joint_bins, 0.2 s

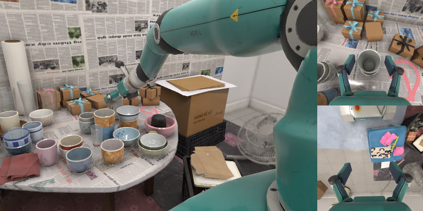R joints -31 41 104 -23 48 48, 439 10 666, 0 0 -100, 0 100 0, 96. L joints 72 71 38 -83 25 -85, 214 925 478, -14 76 -64, 98 17 0, 78. Torso joints 291. Camera -156 153 803, 56 73 -38, 80 -59 5

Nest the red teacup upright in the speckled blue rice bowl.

128 128 128 128 128 128 255 126 107 158 109 129 150 207 128
